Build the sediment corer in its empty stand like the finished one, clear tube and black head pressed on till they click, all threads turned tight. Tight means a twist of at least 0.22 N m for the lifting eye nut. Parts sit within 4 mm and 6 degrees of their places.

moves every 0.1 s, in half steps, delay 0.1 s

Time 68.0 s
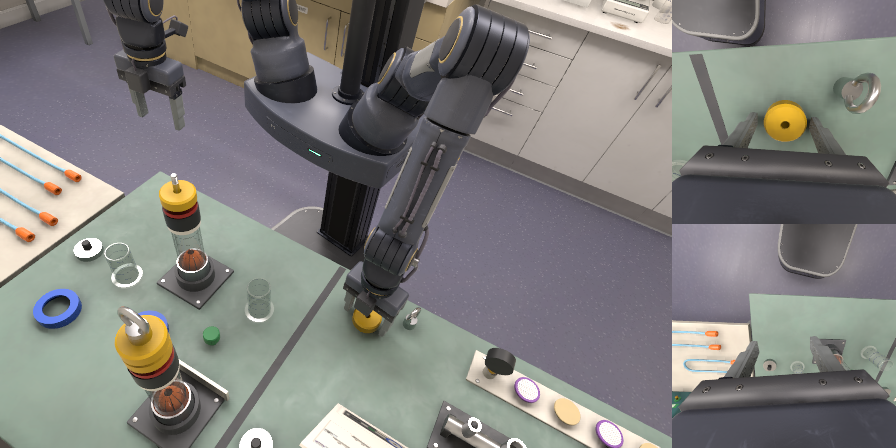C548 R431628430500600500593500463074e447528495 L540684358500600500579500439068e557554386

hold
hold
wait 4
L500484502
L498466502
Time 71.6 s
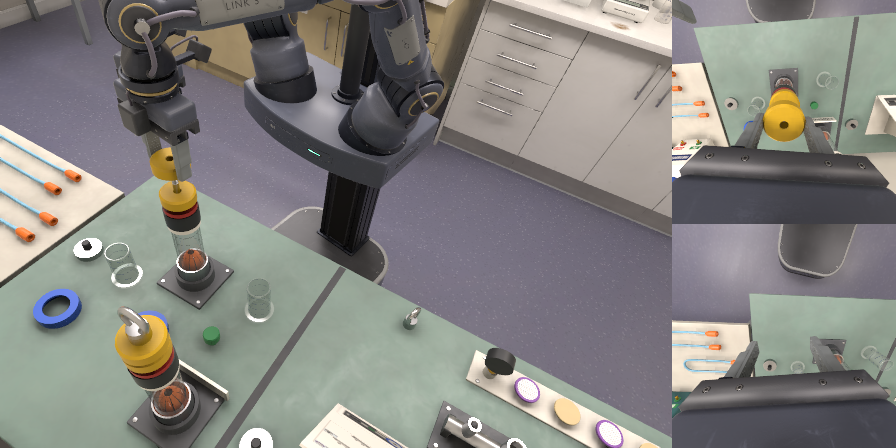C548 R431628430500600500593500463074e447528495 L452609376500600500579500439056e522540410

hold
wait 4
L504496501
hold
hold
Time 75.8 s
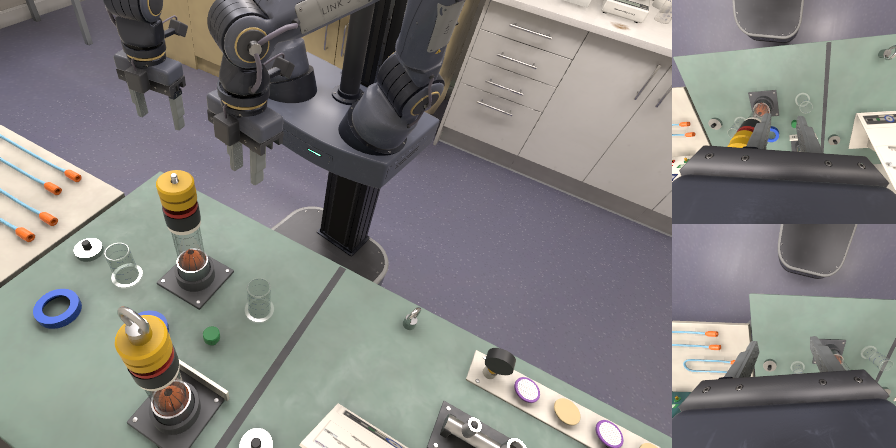C548 R431628430500600500593500463074e447528495 L482615382499600500577500436036e548529417

L605540484500502498500
L599538476500504500500
L598538471
L598538467
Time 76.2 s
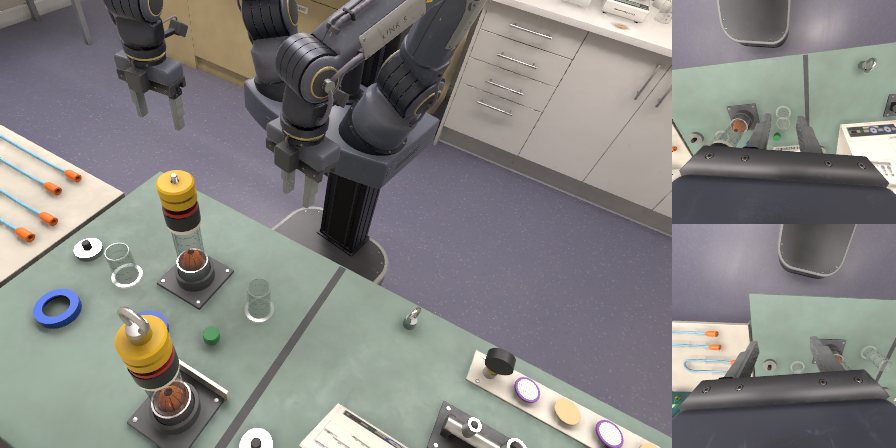C548 R431628430500600500593500463074e447528495 L504624379499600499576500435036e560528420

L597538465500502498500
L597536465
L596536467500504500500
L598538467
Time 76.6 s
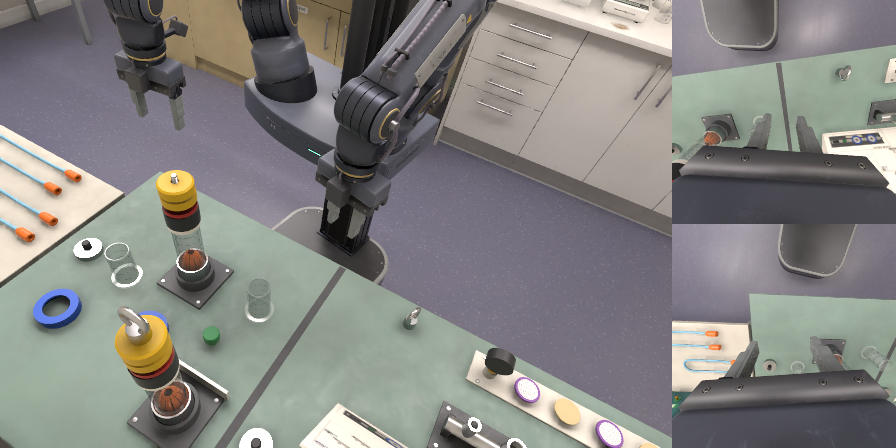C548 R431628430500600500593500463074e447528495 L524632371500600500575500434036e566528420

L596538467500502500500
L595538465500502498500
L593544465
L588552468498502500500
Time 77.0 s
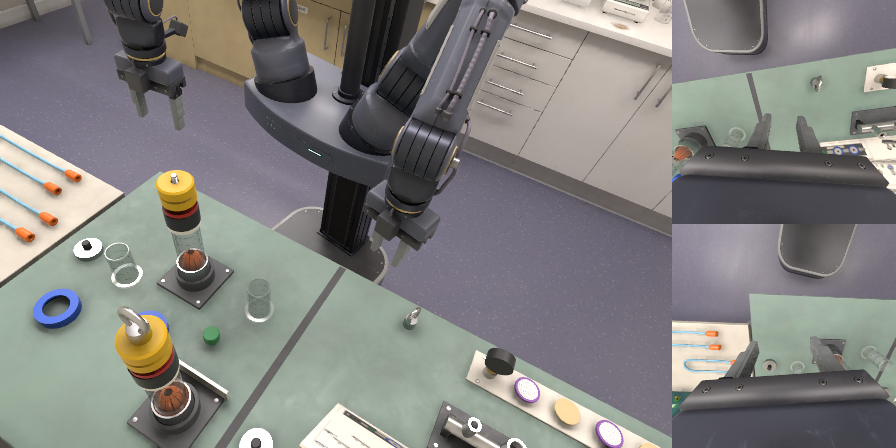C548 R431628430500600500593500463074e447528495 L544640364500600500574500432036e568530418

L577566474498502500500
L561576479
L540578487500502498500
L523570494
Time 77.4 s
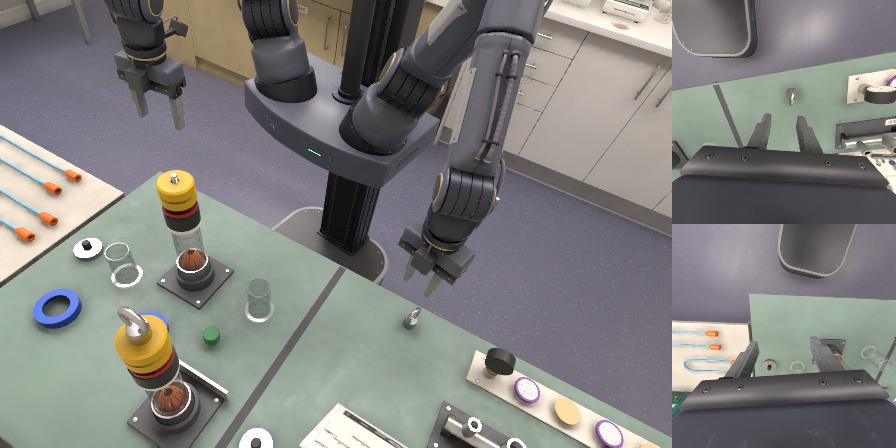C548 R431628430500600500593500463074e447528495 L560654358499600500573500431036e569535408

L508548501
L502530502
L498512502
hold
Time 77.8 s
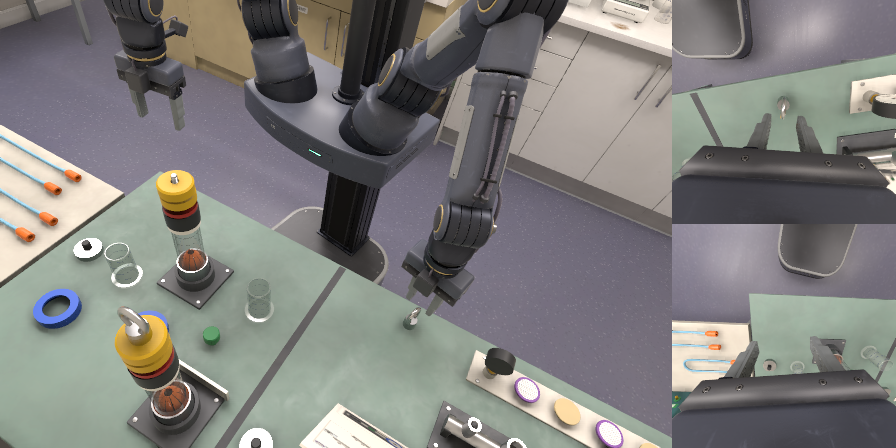C548 R431628430500600500593500463074e447528495 L563665357500600500572500431036e569541400

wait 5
L498498502
hold
hold
hold
L500512502
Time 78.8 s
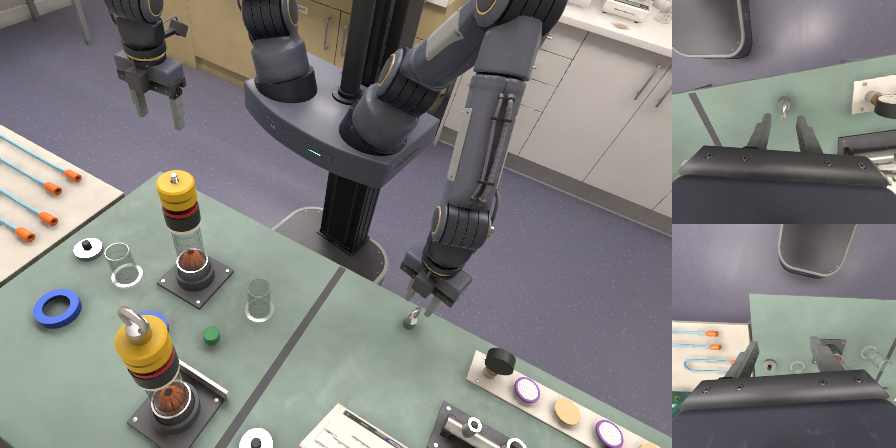C548 R431628430500600500593500463074e447528495 L563666357500600500572500431036e568541400

L500528502
L501546504
L500554502
L501546504500498500500
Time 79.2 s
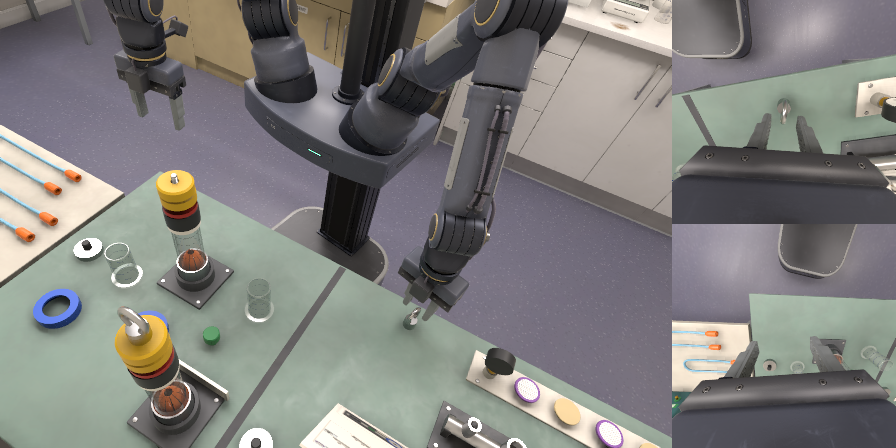C548 R431628430500600500593500463074e447528495 L563671357500600500572500431036e568544396

L501532504
hold
L500502502
hold
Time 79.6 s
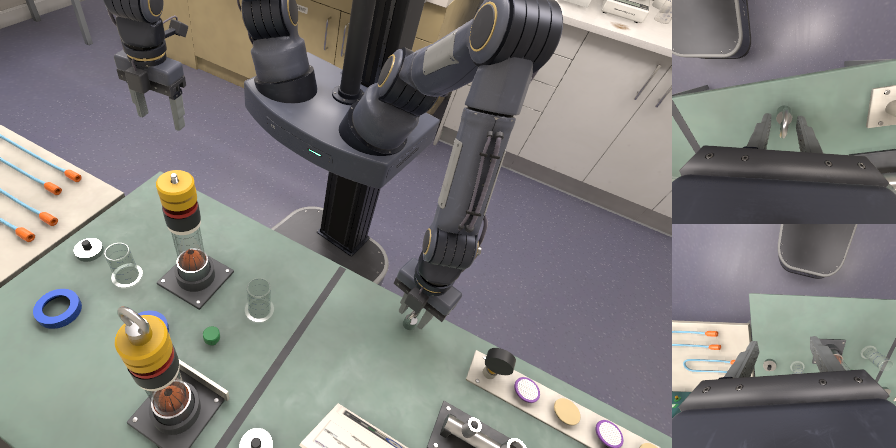C548 R431628430500600500593500463074e447528495 L563679357500600500573500432036e567549391

L498500502500500500464
hold
hold
hold
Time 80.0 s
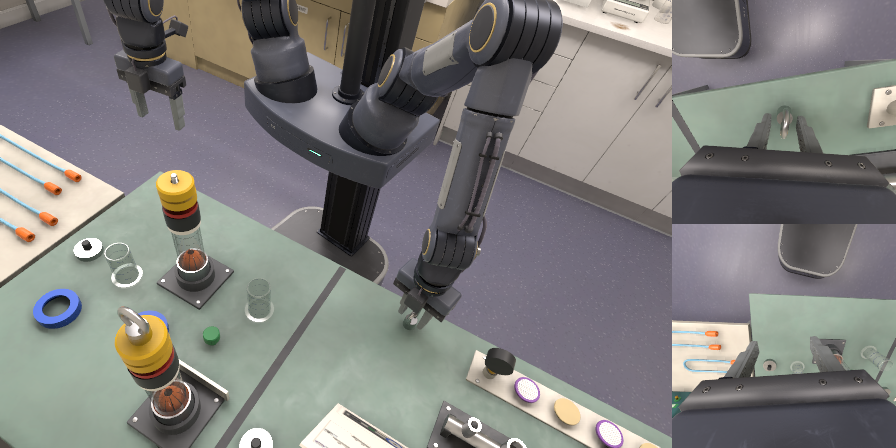C548 R431628430500600500593500463074e447528495 L563679357500600500573500432036e567549391

hold
hold
L500498502
hold
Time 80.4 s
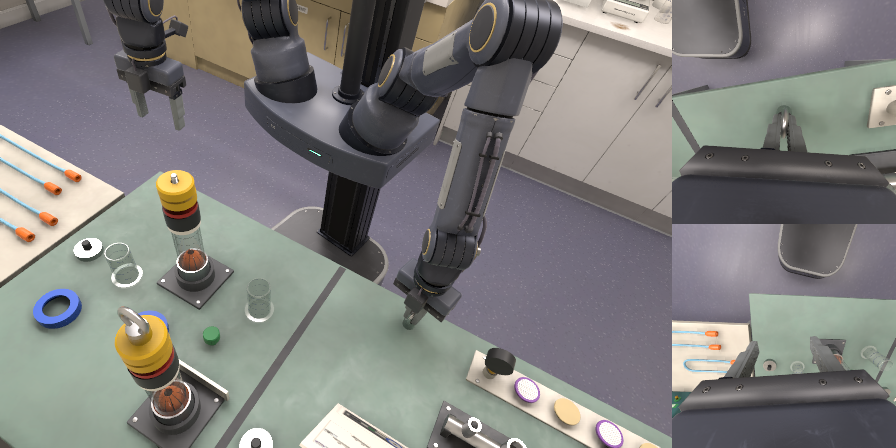C548 R431628430500600500593500463074e447528495 L563679357500600500573500432009e567549391

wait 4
L500484502
L500466502
L494438503
L487414504
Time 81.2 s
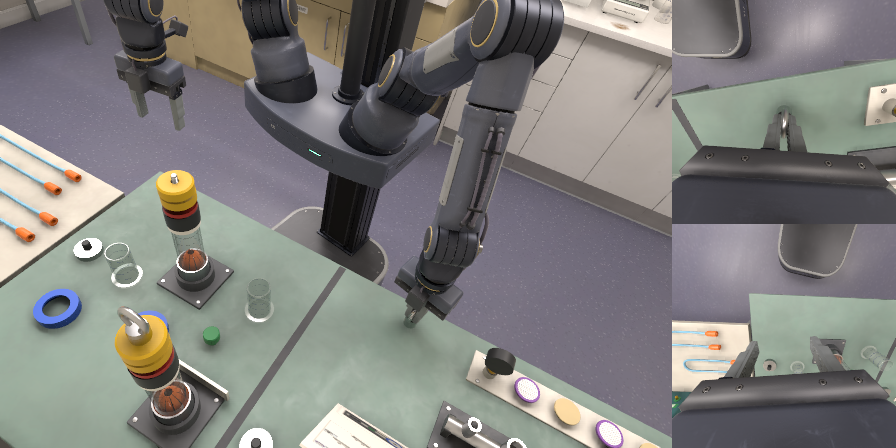C548 R431628430500600500593500463074e447528495 L563676357500600500573500432009e567547393

L473396507500498500500
L459394511500492500500
L443402512500474500500
L427410515500456500500
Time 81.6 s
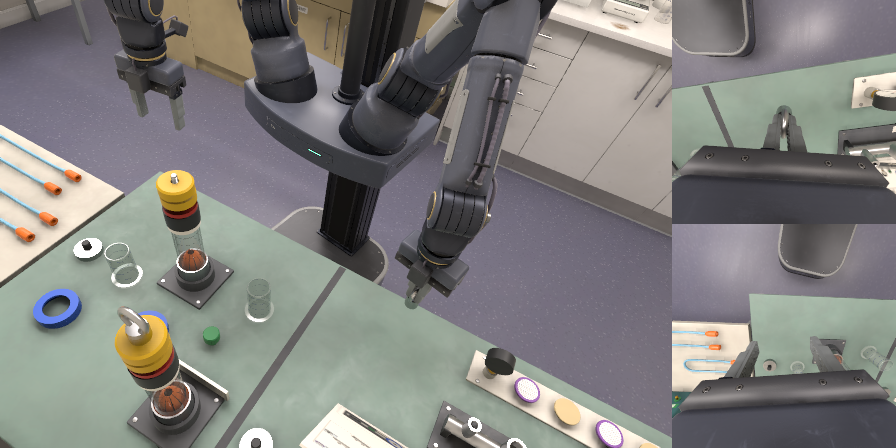C548 R431628430500600500593500463074e447528495 L558657358500600500574500433009e567536406

L416426517500448500500
L406436519500448502500e488482526
L400440520500448502500e485488519
L400446520500450500500
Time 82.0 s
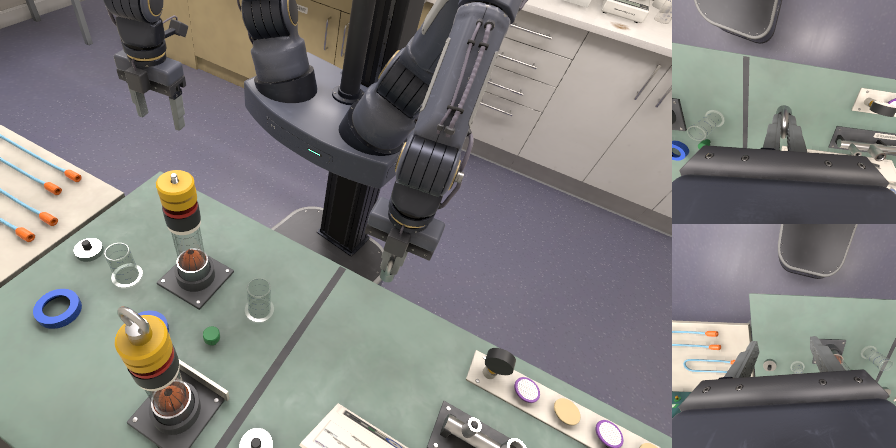C548 R431628430500600500593500463074e447528495 L541641361500600500592500461009e565530415

L400448520500452500500
L398446520500450502500
L398446520500450502500
L398448520500450500500
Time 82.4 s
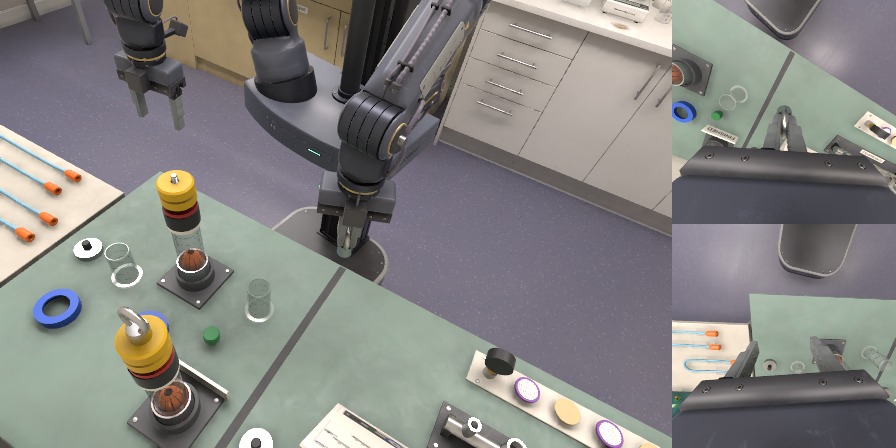C548 R431628430500600500593500463074e447528495 L520630364500600500600500495009e560528418

L400448520500450500500
L398448520500450502500
L398446520500450502500
L398446520500450500500
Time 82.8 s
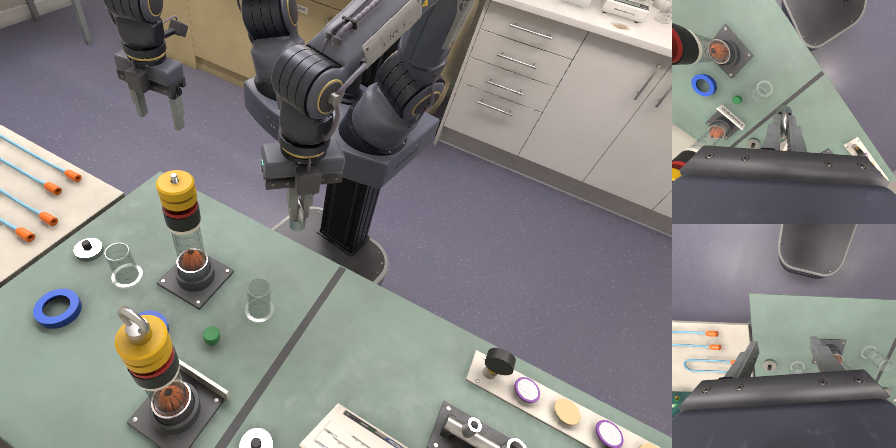C548 R431628430500600500593500463074e447528495 L499619368500600500595500530009e551528418

L400448520500452500500
L400448520500452502500
L402448519500450502500
L402448519500450500500
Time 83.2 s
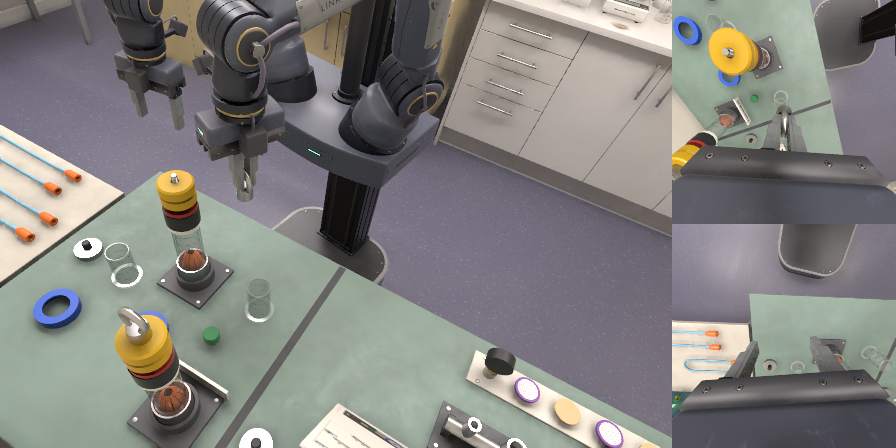C548 R431628430500600500593500463074e447528495 L478609372500600500579500561009e538530419

L408454518500454500500
L416460517498458500500
L437488513498468500500
L455514510500478502500
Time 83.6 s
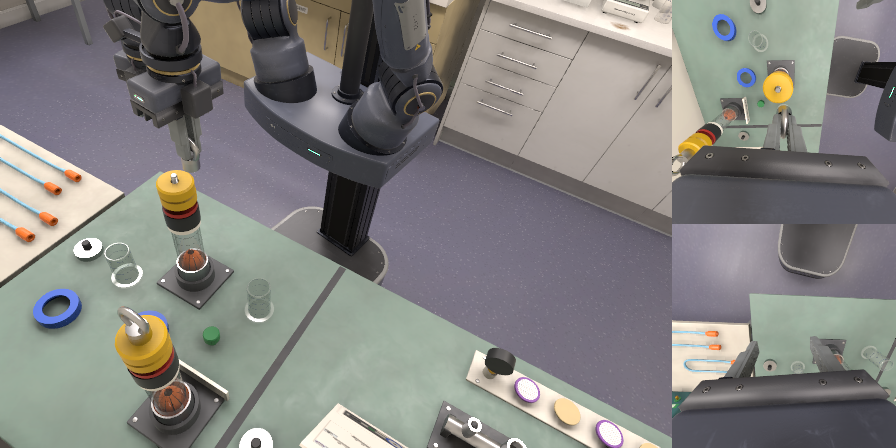C548 R431628430500600500593500463074e447528495 L458599375500600500555500584009e523534420

L479526506500490502500
L494524501
L502512502
L502504502500500500500
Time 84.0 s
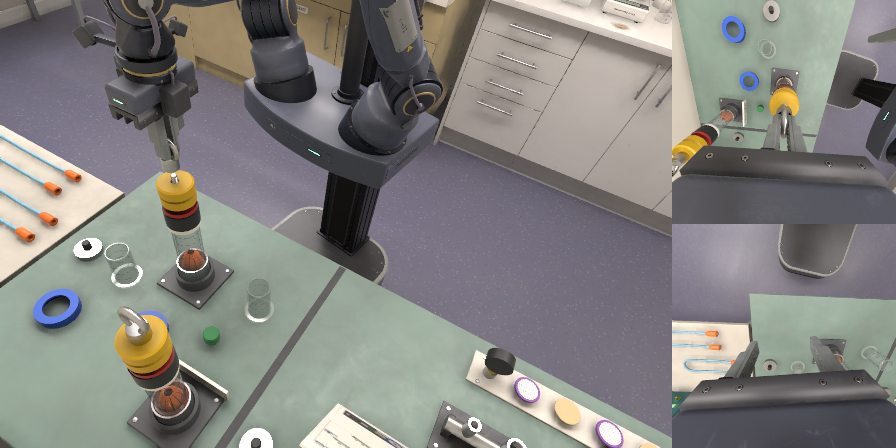C548 R431628430500600500593500463074e447528495 L452603376500600500546500589009e517537420

hold
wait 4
L504498501
hold
hold
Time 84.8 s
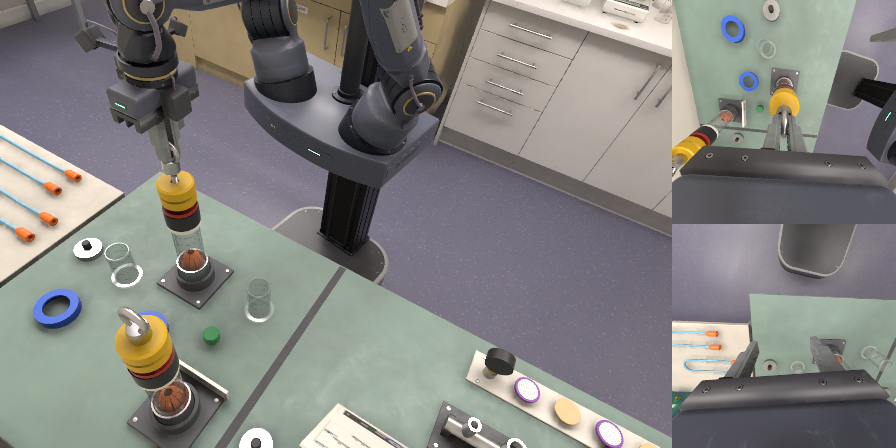C548 R431628430500600500593500463074e447528495 L452604376500600500546500589009e517537420

hold
L502506502
L502512502
L502516502
L502514502
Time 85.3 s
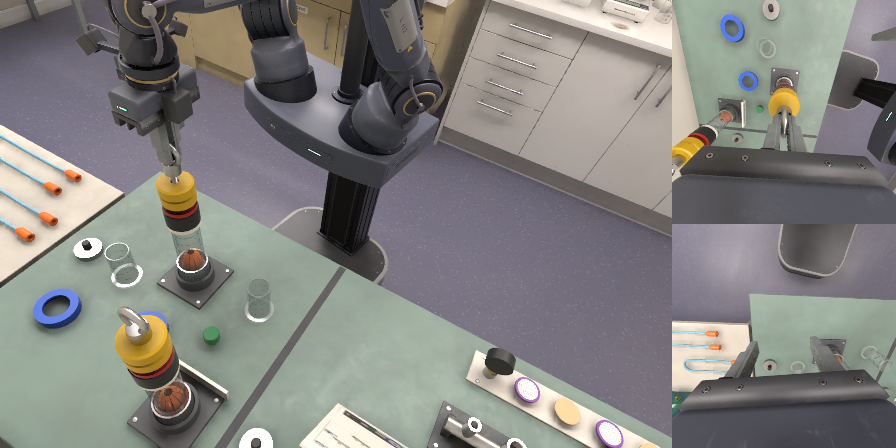C548 R431628430500600500593500463074e447528495 L452605376500600500546500589009e517537420

L502514502
L502512502
hold
hold
